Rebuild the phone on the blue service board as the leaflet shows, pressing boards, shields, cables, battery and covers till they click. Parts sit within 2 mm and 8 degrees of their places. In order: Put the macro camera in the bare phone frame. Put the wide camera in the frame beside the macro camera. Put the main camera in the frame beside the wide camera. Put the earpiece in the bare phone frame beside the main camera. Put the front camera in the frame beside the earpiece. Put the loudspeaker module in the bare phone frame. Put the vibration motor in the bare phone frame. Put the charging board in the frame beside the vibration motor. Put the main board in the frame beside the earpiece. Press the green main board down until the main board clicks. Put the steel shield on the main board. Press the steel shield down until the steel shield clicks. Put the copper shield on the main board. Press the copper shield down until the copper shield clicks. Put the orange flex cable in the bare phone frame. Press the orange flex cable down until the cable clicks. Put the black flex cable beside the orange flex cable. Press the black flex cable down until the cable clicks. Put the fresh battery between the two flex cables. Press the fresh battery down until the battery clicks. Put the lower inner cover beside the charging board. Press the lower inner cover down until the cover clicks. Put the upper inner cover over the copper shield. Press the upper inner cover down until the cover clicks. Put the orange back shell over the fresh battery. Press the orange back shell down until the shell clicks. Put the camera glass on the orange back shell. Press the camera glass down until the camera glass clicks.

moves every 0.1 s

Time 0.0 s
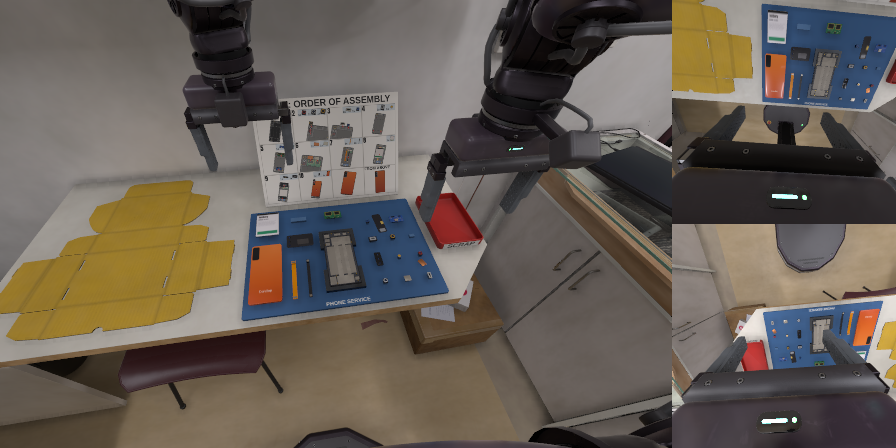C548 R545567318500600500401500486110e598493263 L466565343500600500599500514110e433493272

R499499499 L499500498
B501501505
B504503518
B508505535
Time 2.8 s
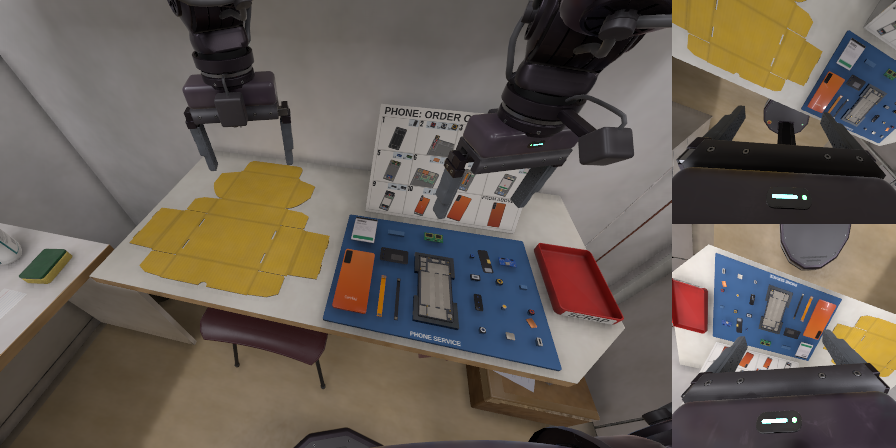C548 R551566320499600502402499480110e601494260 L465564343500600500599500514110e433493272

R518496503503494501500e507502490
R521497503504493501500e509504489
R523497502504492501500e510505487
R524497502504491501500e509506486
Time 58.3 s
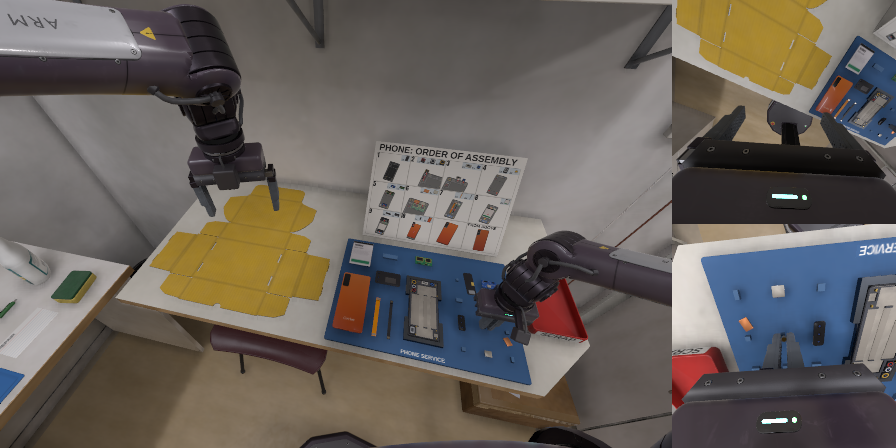C548 R592667319500600500402500521007e625556266 L455592345500600500599500514110e419503278

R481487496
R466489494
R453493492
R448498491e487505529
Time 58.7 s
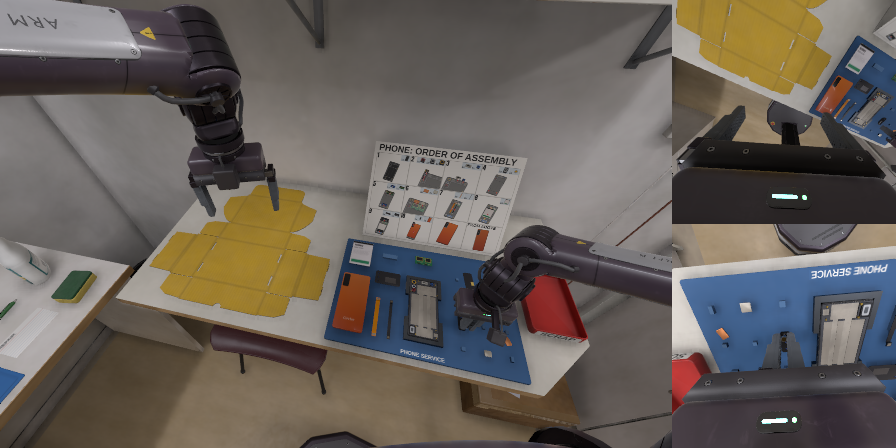C548 R576663317500600500402500521008e624557270 L455592345500600500599500514110e419503279

R449502490
R461505493
R476508494
R489508496
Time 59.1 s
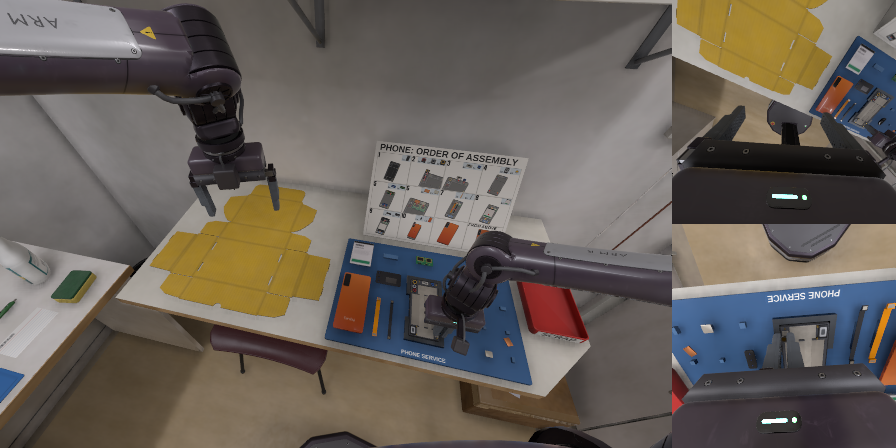C548 R562666314500600500402500521007e618560281 L456592344500600500599500514110e420503278

R497506498
R500503499
hold
hold
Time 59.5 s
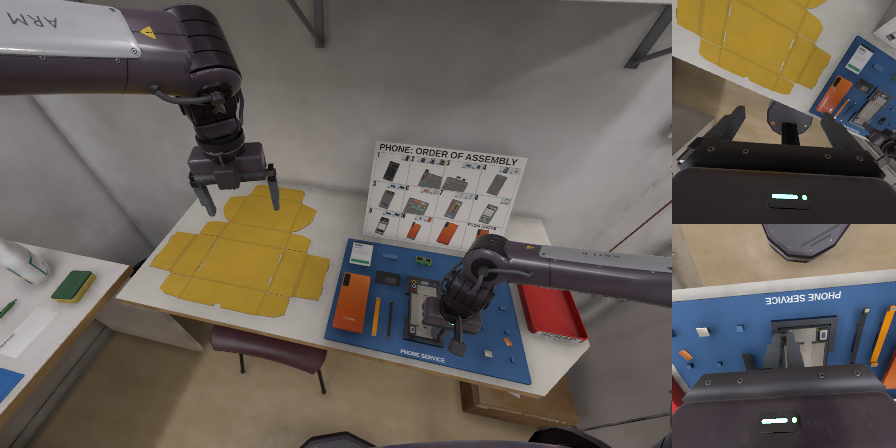C548 R561668314500600500402500521007e617561282 L456592345500600500599500514110e419503278

hold
R499499499
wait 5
R499500499
R499501498
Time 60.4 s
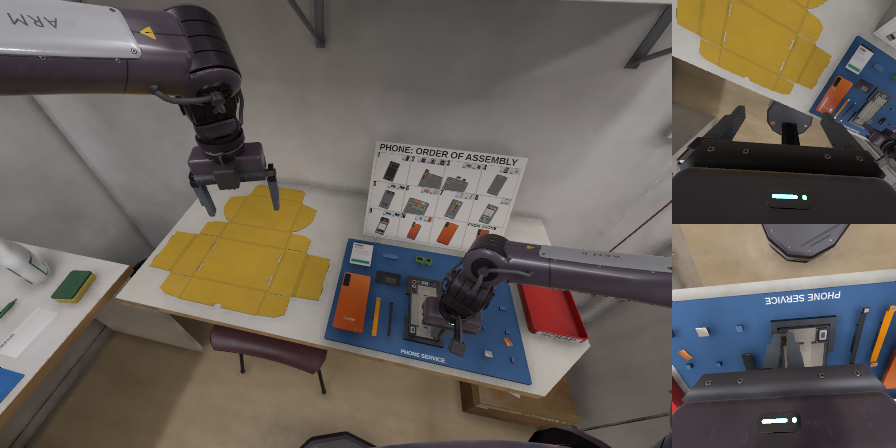C548 R561668314500600500402500521007e617561282 L456592345500600500599500514110e420503278

R499502498
R499502499
hold
hold
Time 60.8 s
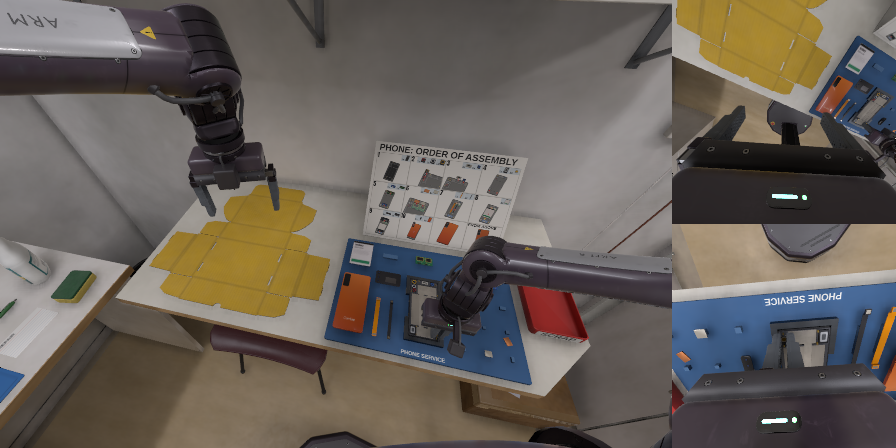C548 R561669314500600500402500521007e617562282 L456592345500600500599500514110e420503278

hold
R499499499500500500506
hold
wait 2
R500497499
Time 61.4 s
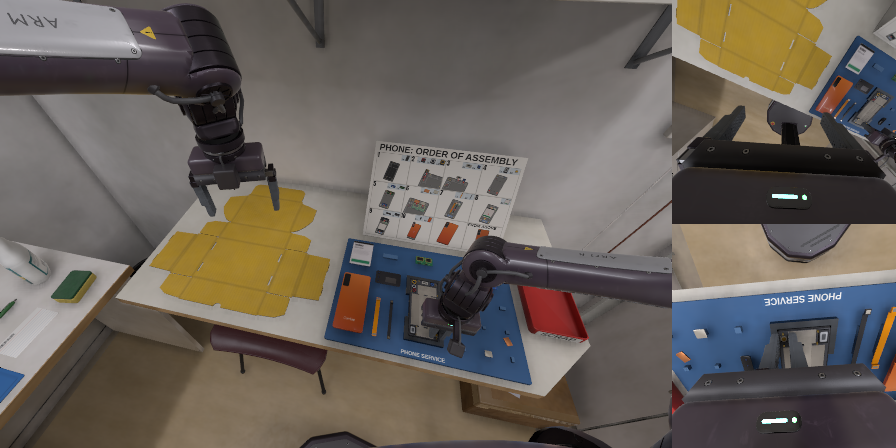C548 R561669314500600500402500521013e617562282 L456592345500600500599500514110e420503278

R500493499
R503490501
R509489506
R519491514500500500504
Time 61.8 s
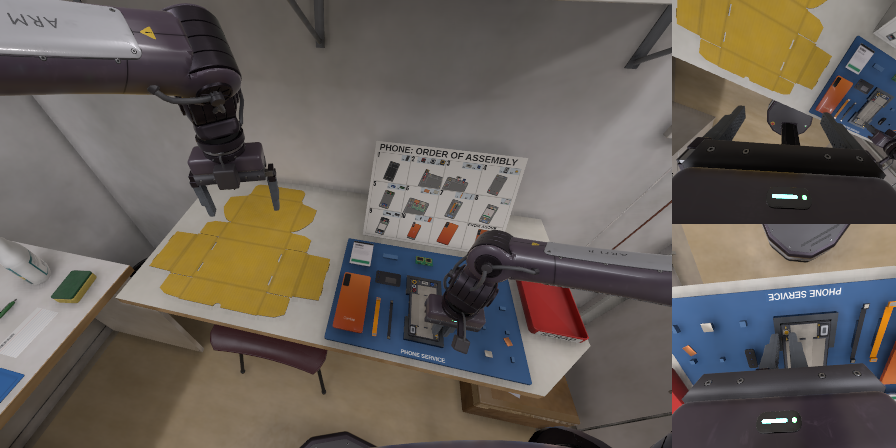C548 R563665315500600500402500521013e618560280 L456592345500600500599500514110e420503278

R530494523
R539496530
R544498534
R546499535
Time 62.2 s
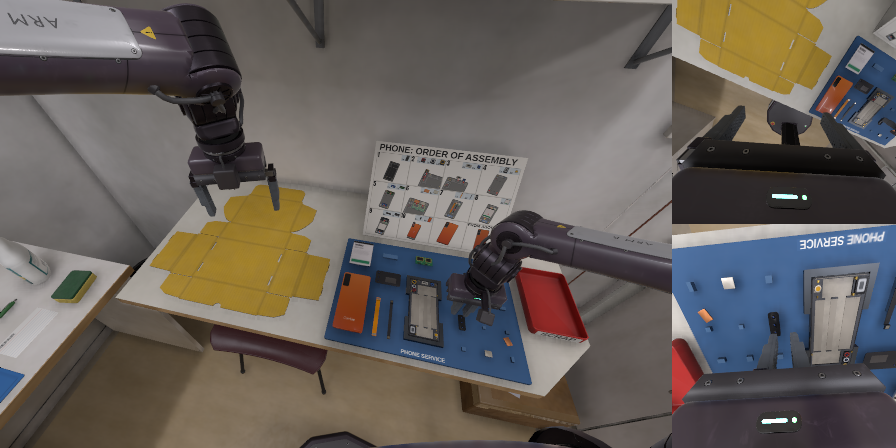C548 R580664328500600500402500521017e620558277 L456592345500600500599500514110e420503278

R546499536e495498509
R545500534e492498514
R542501532
R534504526
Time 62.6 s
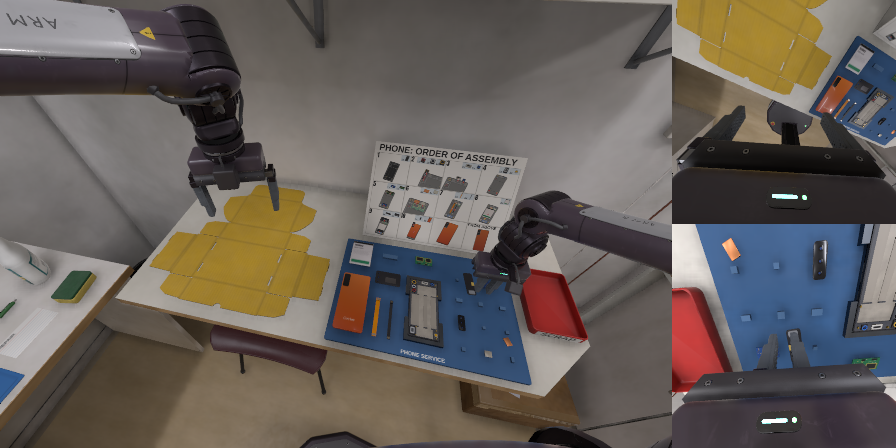C548 R600664344499600500402499520017e617558281 L455592344500600500599500514110e419503278

R522506518
R512506509
hold
hold
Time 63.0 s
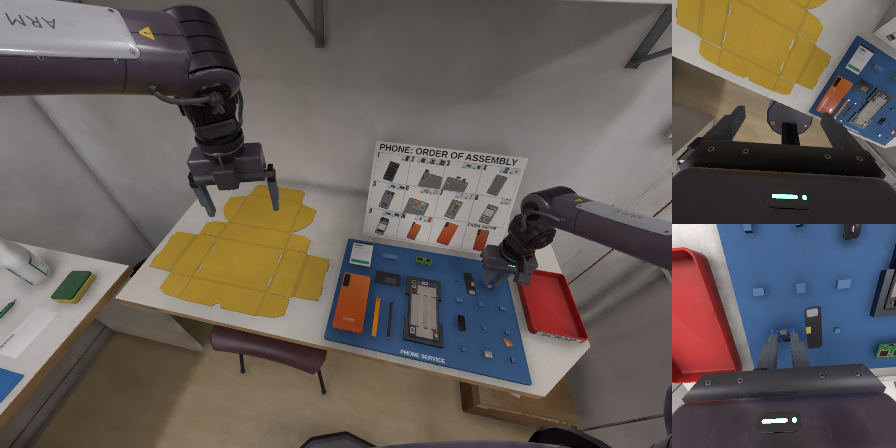C548 R606667349500600500402500520017e615560285 L455592344500600500599500514110e419503278

hold
hold
hold
hold
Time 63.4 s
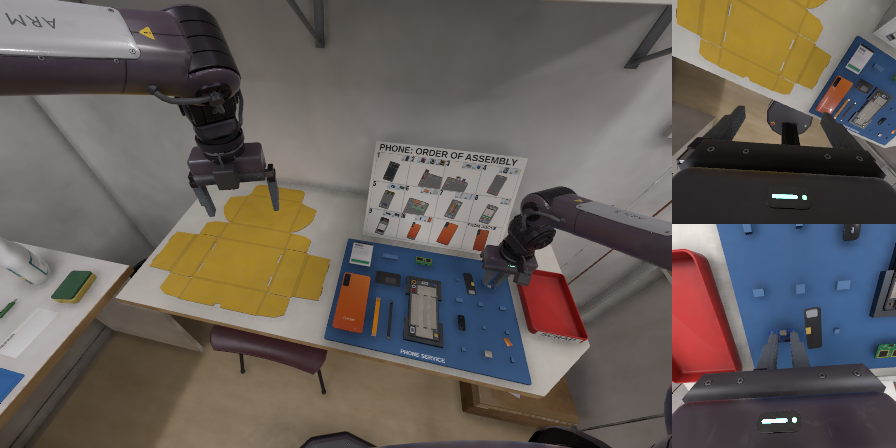C548 R606667349500600500402500521017e615560285 L455592344500600500599500514110e419503278

R499499499
hold
hold
R500502499
R500505499
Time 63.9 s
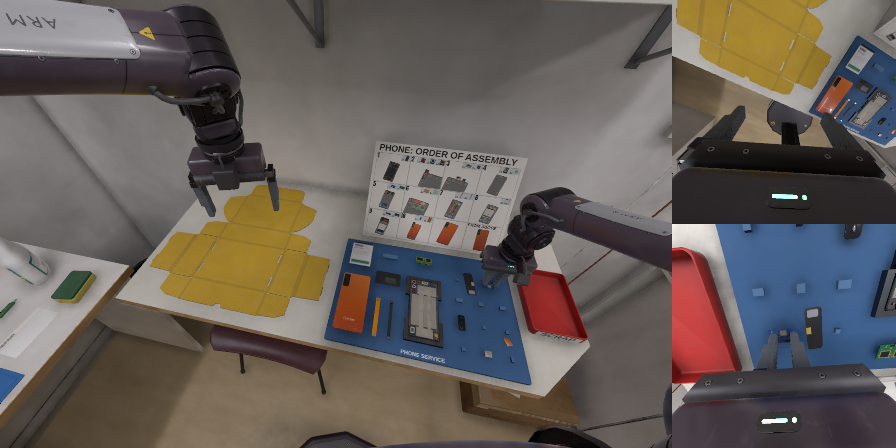C548 R606668350500600500402500521017e615560285 L455592344500600500599500514110e419503278

R499505499500499500500
R499503499
hold
hold
R500499498500500500490
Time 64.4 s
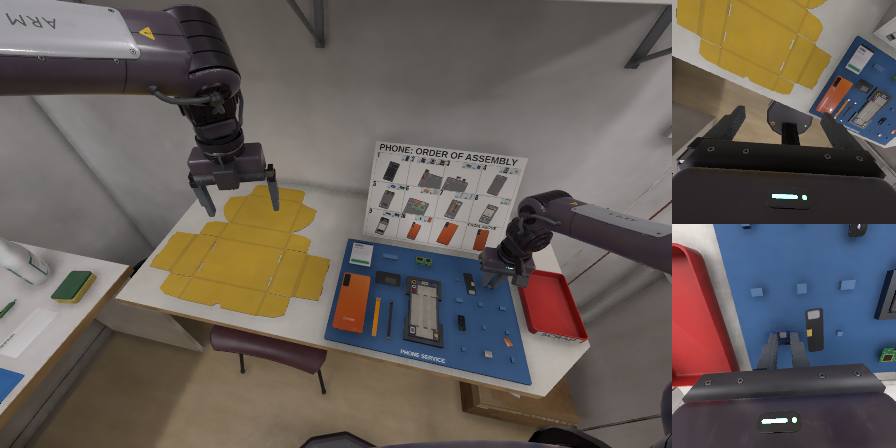C548 R606670350500600500402500520017e614561286 L455592344500600500599500514110e419503278

hold
hold
hold
hold
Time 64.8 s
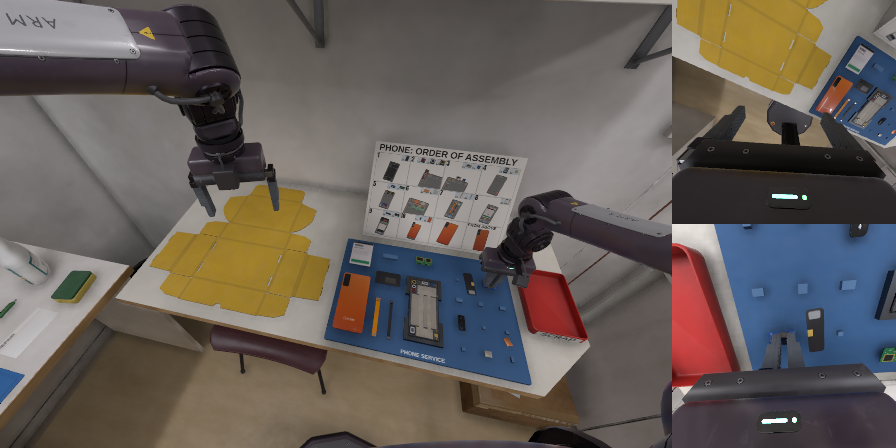C548 R607670350500600500402500520008e614561286 L455592344500600500599500514110e419503278

hold
R499498499500500500497
R499495498
R498490498
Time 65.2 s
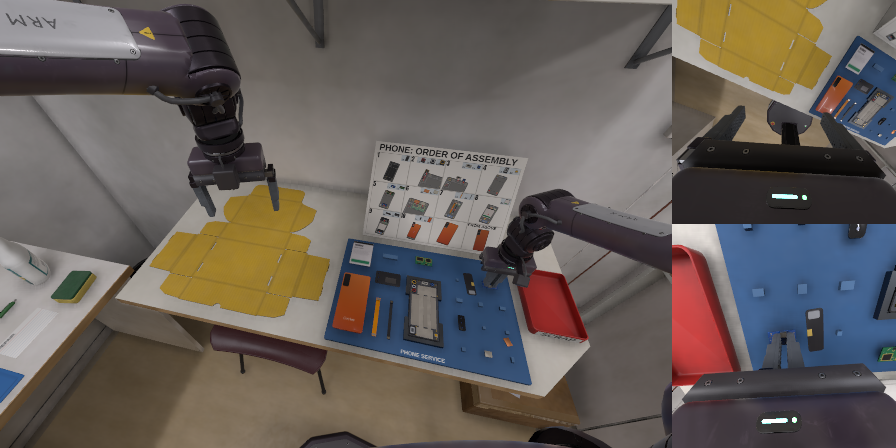C548 R606668349500600500402500520008e614561285 L455592344500600500599500514110e419503278

R493487495
R486487491
R474489483
R465492477
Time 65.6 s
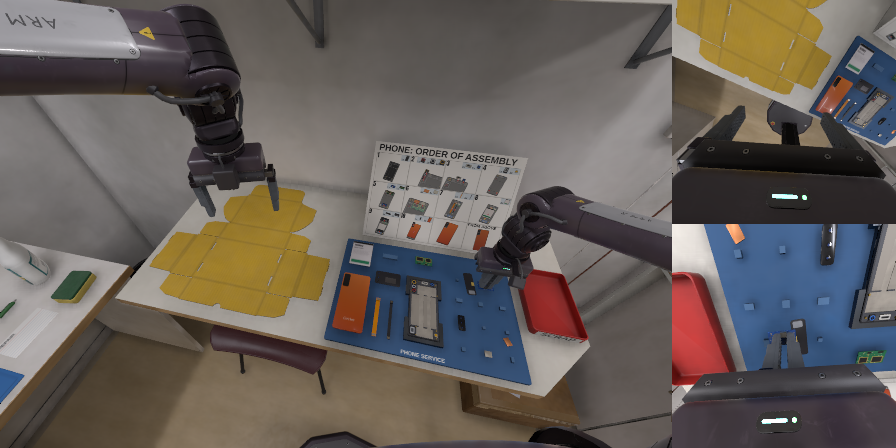C548 R598664344500600500402500520008e617559282 L455592344500600500599500514110e419503278

R459496473
R456499471500501500500e502499497
R455499470e499499502
R455499471
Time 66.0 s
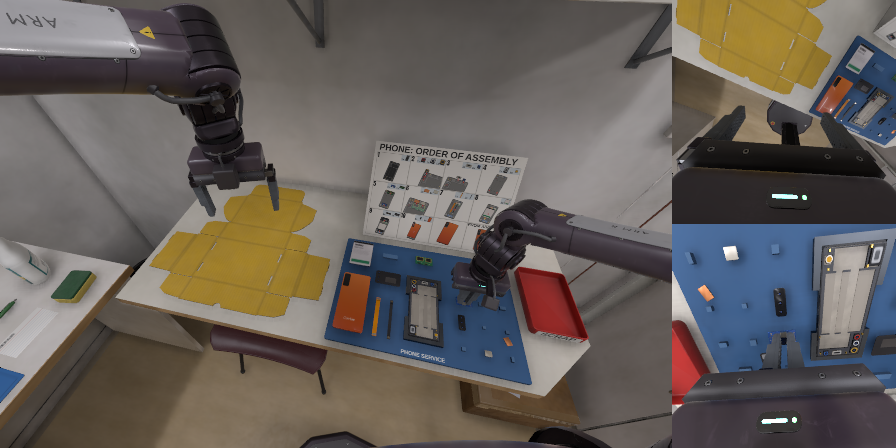C548 R579663332500600500402500521008e619558280 L455592344500600500599500514110e419503278

R455499471
R455500471
R458502472
R462504475
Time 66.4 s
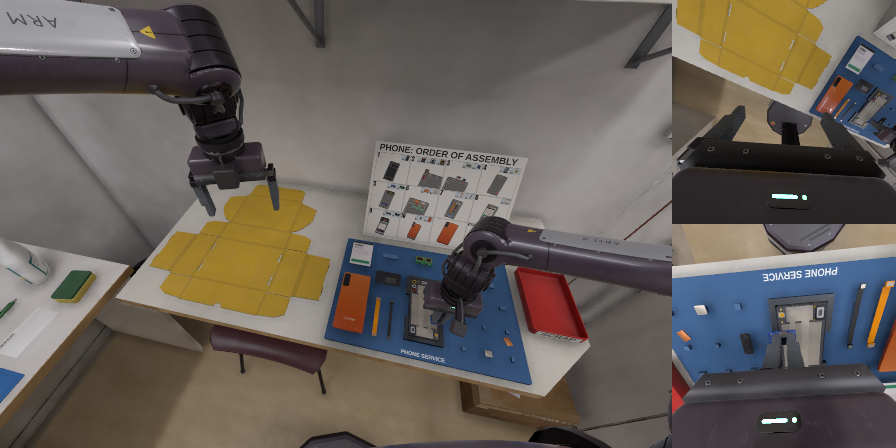C548 R561664320500600500402500521008e617560283 L455592345500600500599500514110e420503278

R472509481
R482511488e490506512
R491507494
R497502498
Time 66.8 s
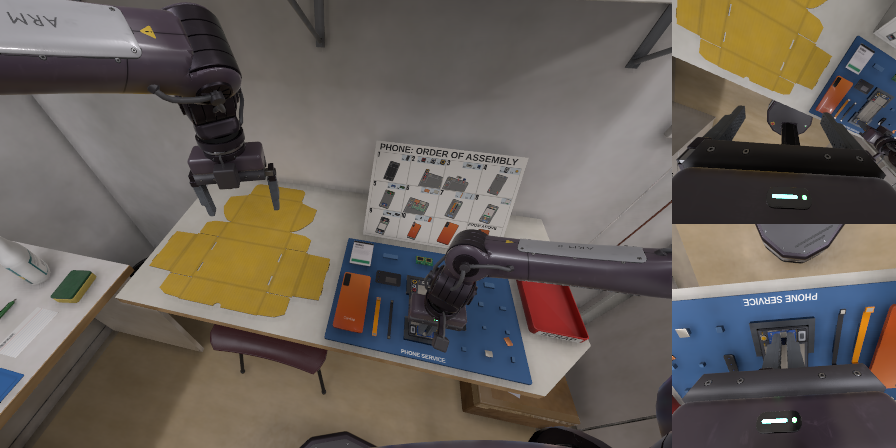C548 R554667315500600500402500520008e613563287 L456592345500600500599500514110e420503278

hold
hold
hold
hold
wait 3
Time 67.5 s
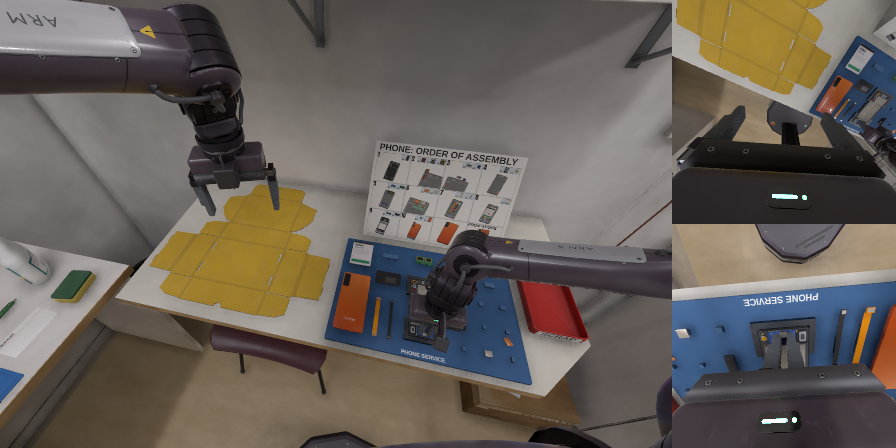C548 R554668315500600500402500520008e613563287 L456592345500600500599500514110e420503278

R499500499501501500500
R499501500502502499500
R500501500
R499502500
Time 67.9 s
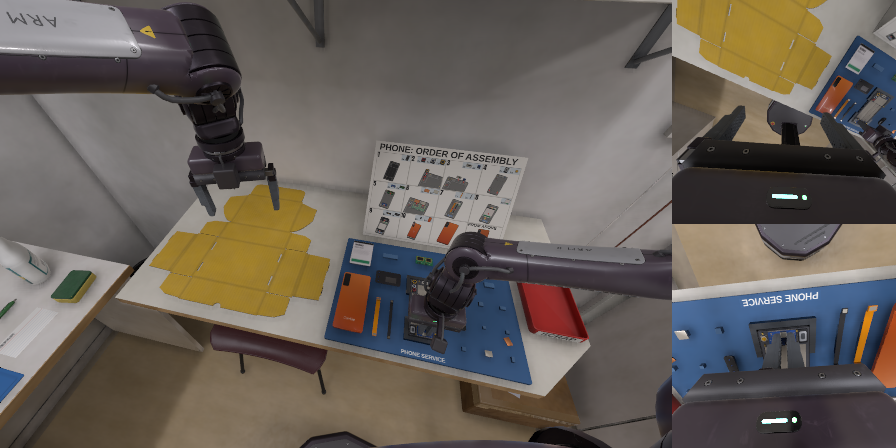C548 R554668316500600502402500522008e613563287 L456592345500600500599500514110e420503278

R499504499499500500500
R499506499
R499511499
R499515499
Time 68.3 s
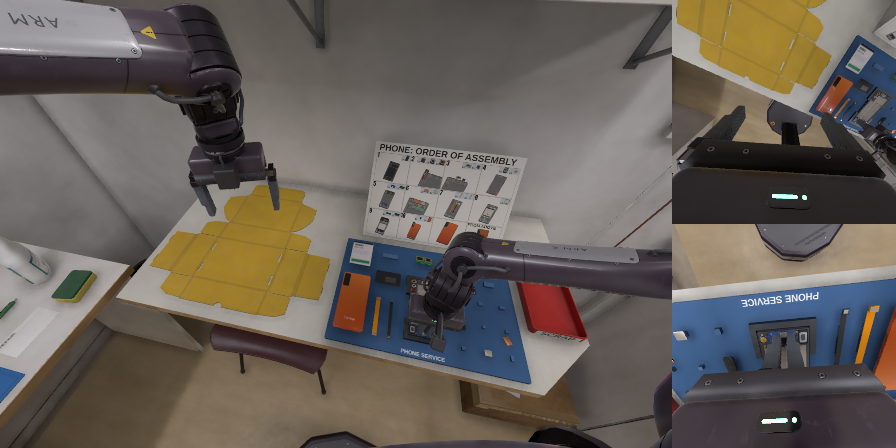C548 R554669317500600501402500522008e612564289 L456592345500600500599500514110e420503279

R500516499
hold
hold
hold
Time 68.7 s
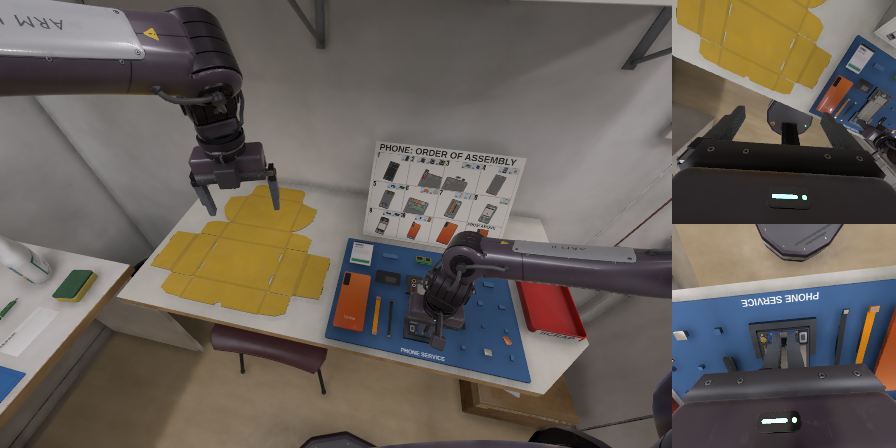C547 R554669318501600501402500522008e612564290 L456592346500600500599500514110e421503280

R500507499
R500500499500500501505
R499499499
R499499499
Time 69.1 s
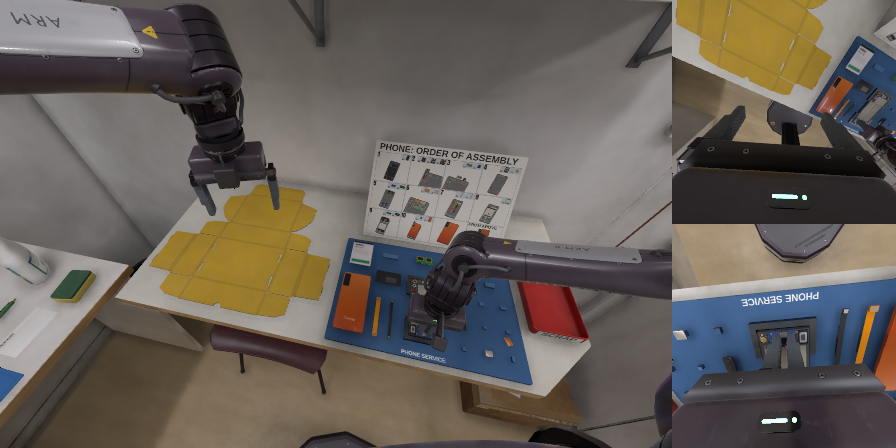C548 R554669316500600500402500522008e613564287 L456592345500600500599500514110e420503278

hold
hold
hold
R499498499
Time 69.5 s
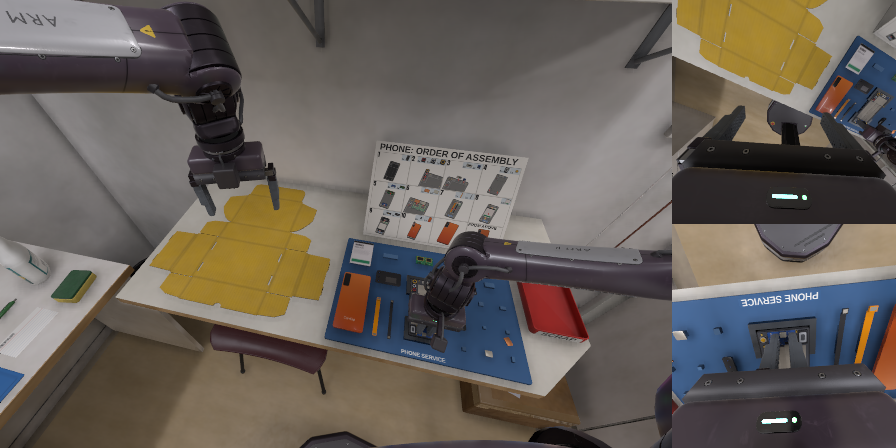C548 R554669316500600500402500522013e613564287 L456592345500600500599500514110e420503278

R499495499
R500491500
R501489504500495499500
R502489512500488499523
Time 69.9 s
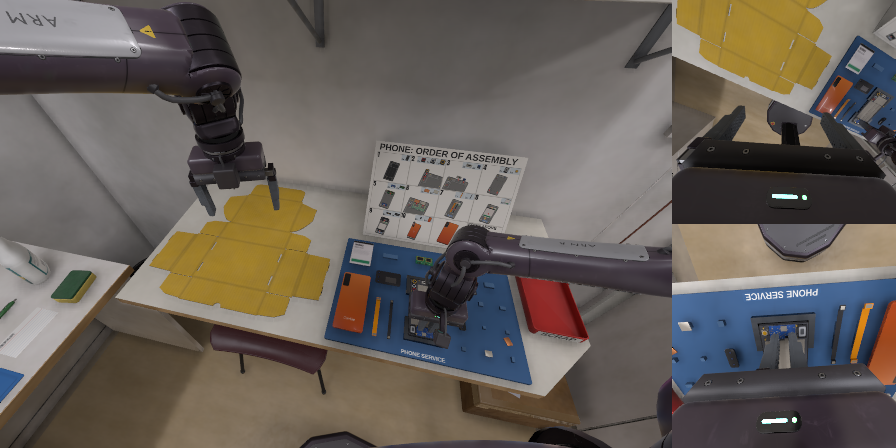C548 R554665318500600501401500516013e613563287 L456592345500600500599500514110e420503278

R504492524500479500500
R506495533500471500500e490494513
R507497540500466500500e486494517
R509499543500463500500e483495519
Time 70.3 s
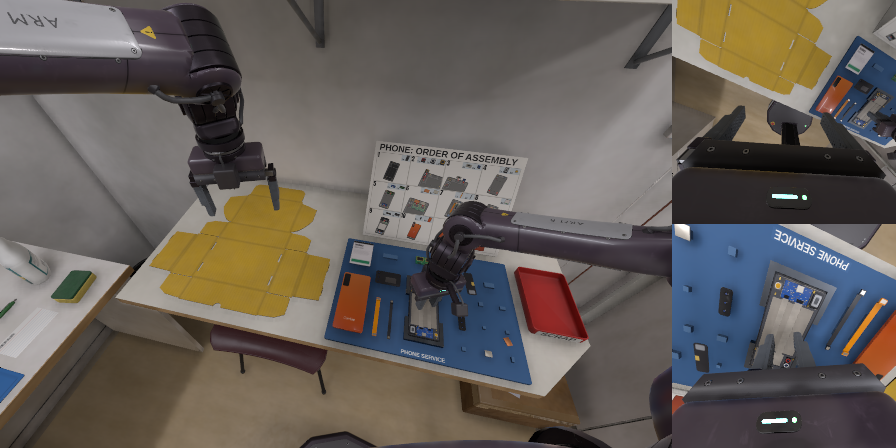C548 R557664334500600500404500471034e610560291 L456592345500600500599500514110e420503278

R509499544500461500500e481495520
R508499543500461499500e477496522
R508499543501461499500e475497522
R508499543501461500500e473497521
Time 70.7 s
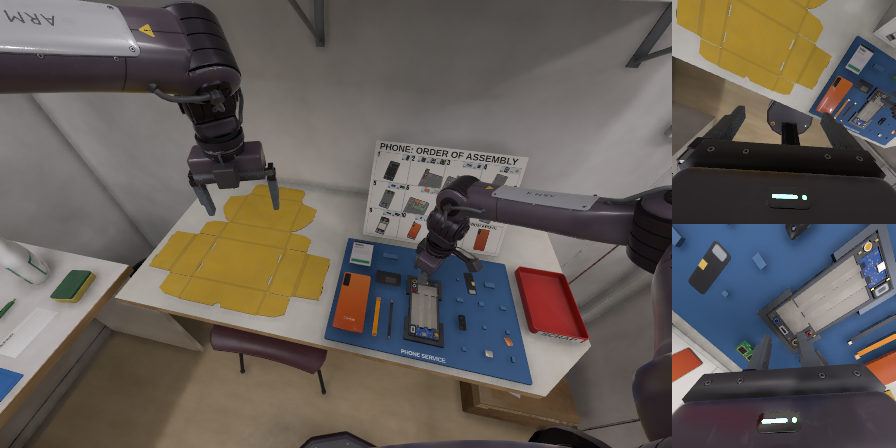C548 R562663353500600500437500422036e601558300 L456592344500600500599500514110e420503278

R508500540501464500500
R507503536501467500500
R506508526500475499500
R503509516500485499500
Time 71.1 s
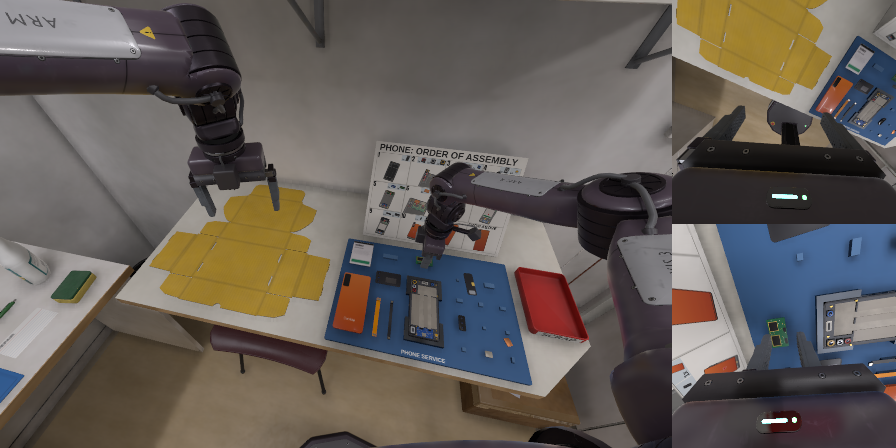C548 R565667368500600499476499403036e589558307 L456592344500600500599500514110e420503278

R501506507501493500500
hold
hold
hold
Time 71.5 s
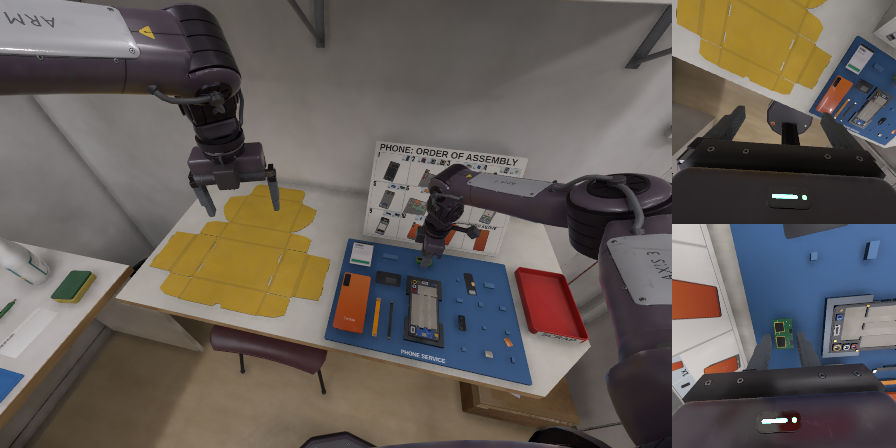C548 R565668369500600500479500402036e587560308 L456592344500600500599500514110e419503278

hold
hold
hold
hold
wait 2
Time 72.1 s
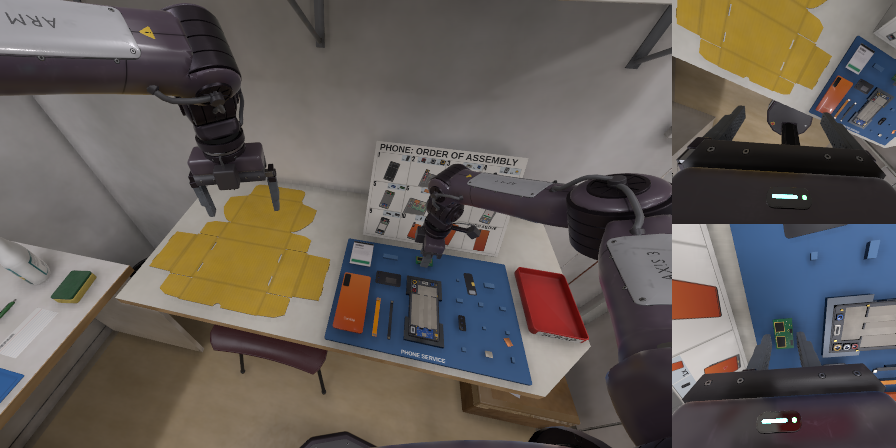C548 R565668369500600500479500402036e587560308 L456592344500600500599500514110e420503278

hold
R499499497
hold
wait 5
R500502499
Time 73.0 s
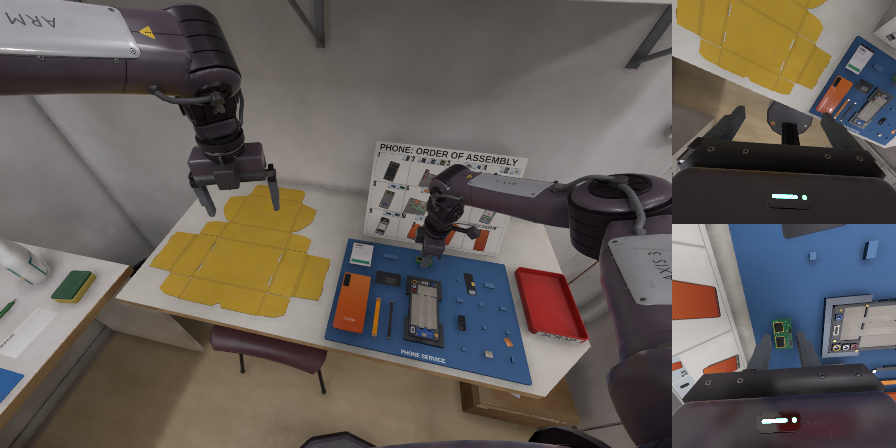C548 R565668369500600500479500402036e588559308 L456592344500600500599500514110e420503278

R501504499
R500504499
R499503499
R499501498
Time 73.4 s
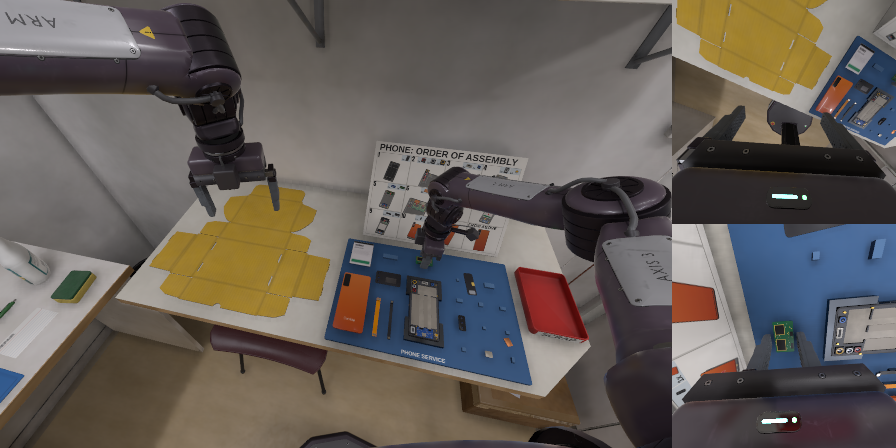C548 R565670369500600500479500402036e587561308 L456592344500600500599500514110e420503278

hold
R500498498500500500489
hold
hold
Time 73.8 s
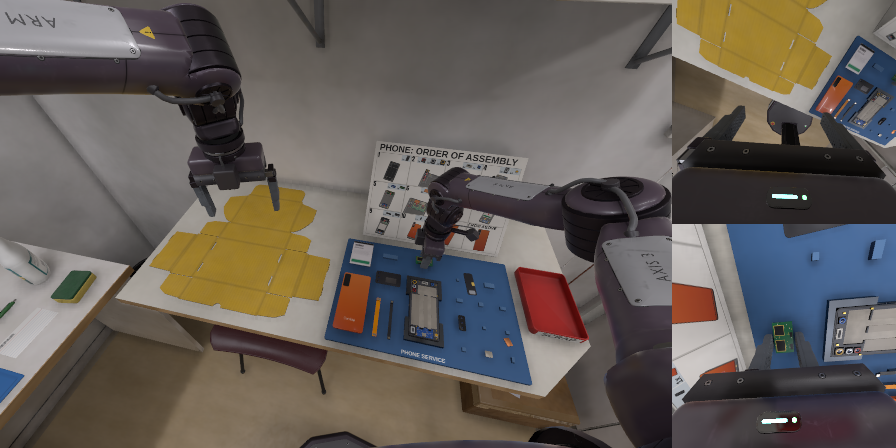C548 R565670369500600500479500402032e587561308 L456592344500600500599500514110e420503278

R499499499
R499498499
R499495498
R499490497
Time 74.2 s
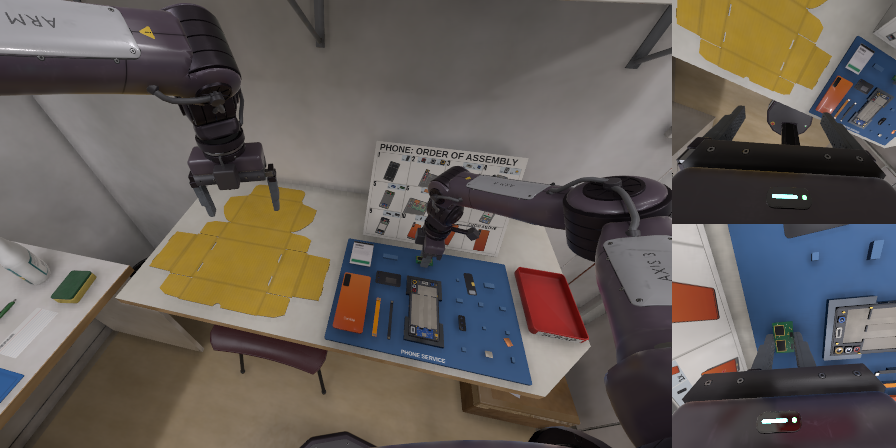C548 R565669369500600500479500402027e587560308 L456592344500600500599500514110e420503278

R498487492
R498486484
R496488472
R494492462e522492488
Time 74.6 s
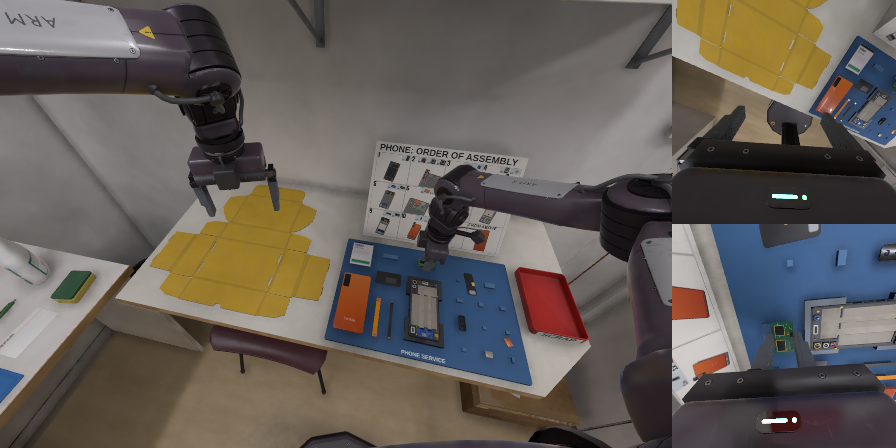C548 R564664360500600500479500402028e594557304 L456592344500600500599500514110e420503278

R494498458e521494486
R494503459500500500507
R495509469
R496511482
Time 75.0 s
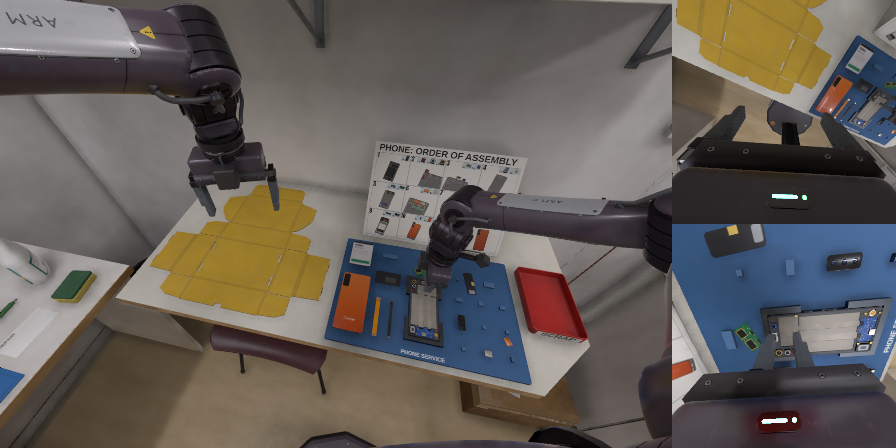C548 R562666346500600501479501402025e603556299 L456592344500600500599500514110e419503278

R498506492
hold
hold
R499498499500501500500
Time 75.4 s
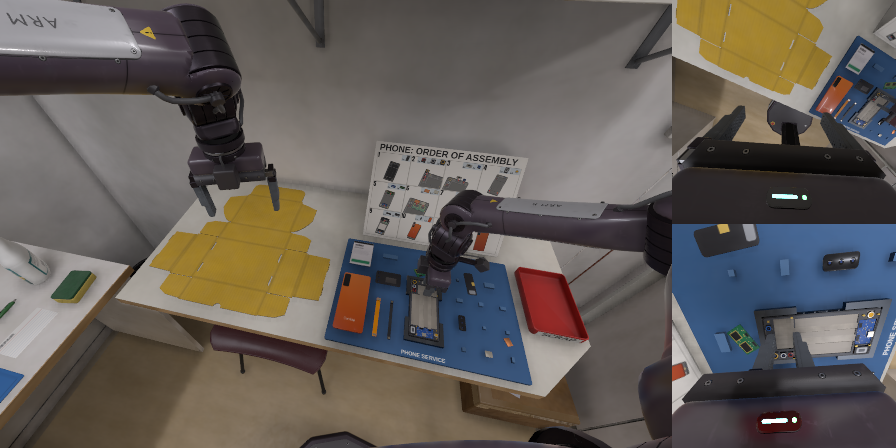C548 R562667344500600500479500402025e603556298 L456592344500600500599500514110e420503278

R500494501500506500500
R500490505500512500531
R501490511500523500500
R501493516500532500500
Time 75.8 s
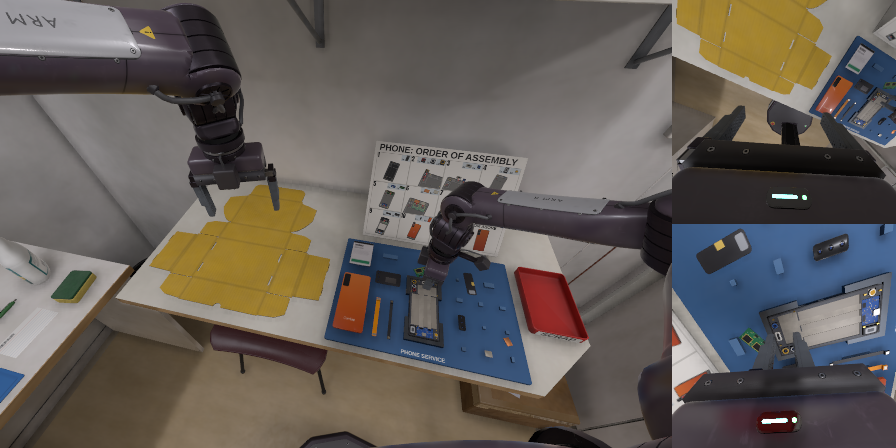C548 R562664349500600500454500411025e603556298 L456592344500600500599500514110e420503278

R502497519500538500500
R502499520500541500500
R501501519500540500500e485507510
R501504517500536500500
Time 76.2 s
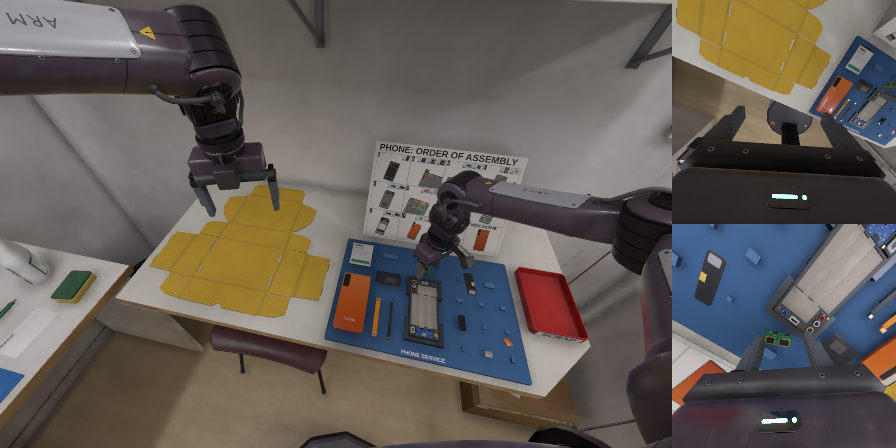C548 R563664357500600500412500453056e599560301 L456592344500600500599500514110e420503278

R501509513500526499500
R501512507500517499500
R500507502501508500500
hold
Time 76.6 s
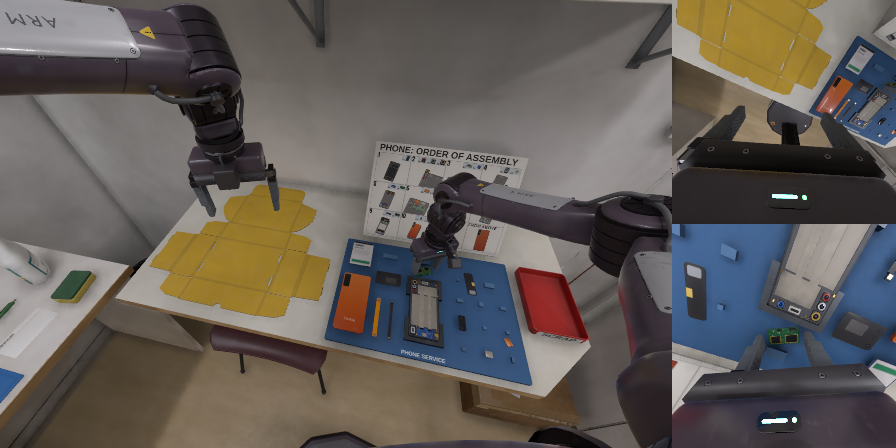C548 R564668361500600500403500474056e595563303 L456592344500600500599500514110e420503278

hold
R499499499500500500500
hold
R499499499
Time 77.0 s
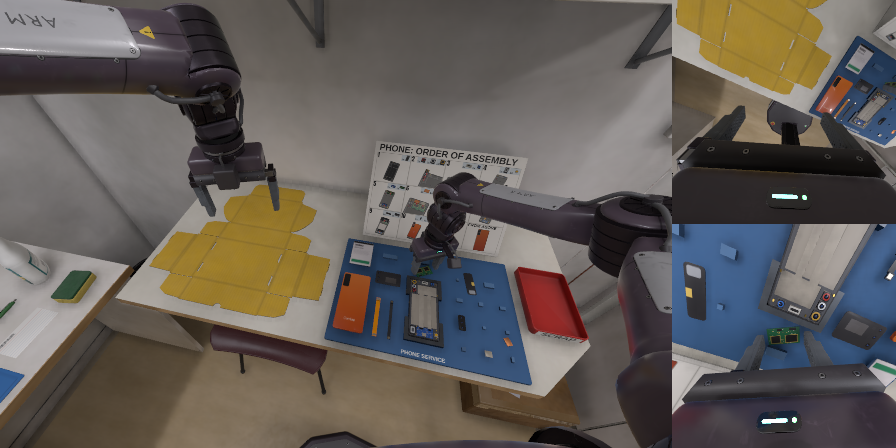C548 R564668361500600500403500474056e595564303 L456592344500600500599500514110e420503278

hold
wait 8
R499499499
hold
hold
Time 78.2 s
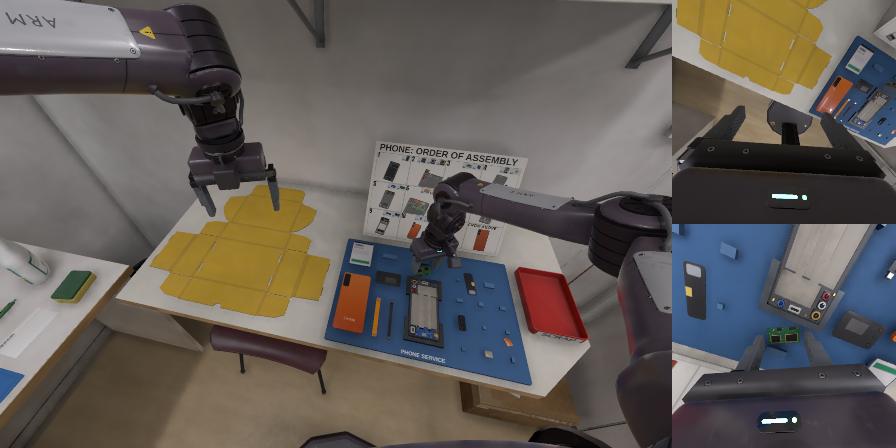C548 R564668361500600500403500474056e595564303 L456592344500600500599500514110e420503278

R499504499
R499508500
R500507499
R500504499
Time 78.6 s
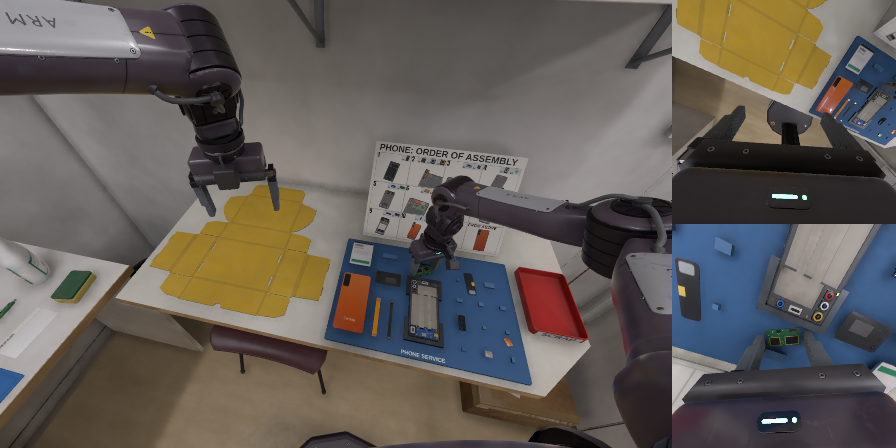C548 R564671361500600500403500474056e594565303 L456592344500600500599500514110e420503278

hold
hold
R499499498501500500491
hold
